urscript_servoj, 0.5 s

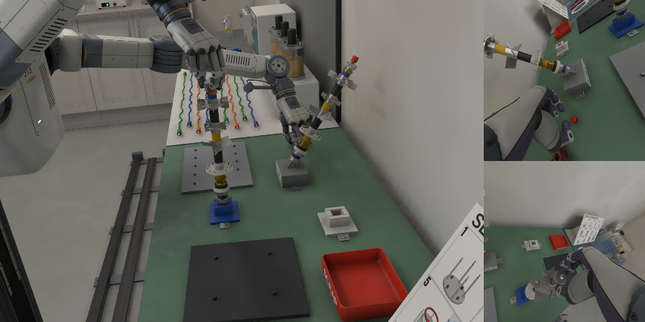R joints 130 1 -109 97 103 -98 135, 473 18 326, 0 0 -100, 63 -78 0, 21, tips 14 28 124, 25 67 126, 5 61 125, -10 43 56, -22 42 51. L joints 74 33 -87 38 124 -64 -78, 688 283 42, 0 0 -100, -34 94 0, 9, tips 17 -30 107, 18 -64 108, 7 -43 74, -10 -40 66, -21 -39 59. Torso joints 654. Camera 491 -976 612, 3 90 -43, 99 -8 -9
servoj([2.2665, 0.0239, -1.9046, 1.6863, 1.7988, -1.7080, 2.3590]) # right
rq_move(199) # right
set_thumb([0.014, 0.028, 0.124]) # right
set_index([0.025, 0.067, 0.126]) # right
set_middle([0.005, 0.061, 0.125]) # right
set_ring([-0.010, 0.043, 0.056]) # right
set_little([-0.022, 0.042, 0.051]) # right
servoj([1.2978, 0.5707, -1.5227, 0.6547, 2.1592, -1.1177, -1.3669]) # left
rq_move(232) # left
set_thumb([0.017, -0.030, 0.107]) # left
set_index([0.018, -0.064, 0.108]) # left
set_middle([0.007, -0.043, 0.074]) # left
set_ring([-0.010, -0.040, 0.066]) # left
set_little([-0.021, -0.039, 0.059]) # left
set_torso([0.654])

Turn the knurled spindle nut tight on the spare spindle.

servoj([2.2656, 0.1448, -1.8700, 1.8520, 1.6241, -1.5422, 2.0727]) # right
rq_move(164) # right
set_thumb([0.014, 0.022, 0.124]) # right
set_index([0.024, 0.071, 0.125]) # right
set_middle([0.005, 0.071, 0.125]) # right
set_ring([-0.010, 0.041, 0.061]) # right
set_little([-0.022, 0.040, 0.055]) # right
servoj([1.2980, 0.5684, -1.5226, 0.6513, 2.1593, -1.1188, -1.3677]) # left
rq_move(231) # left
set_index([0.018, -0.064, 0.107]) # left
set_ring([-0.010, -0.040, 0.065]) # left
set_little([-0.021, -0.039, 0.060]) # left
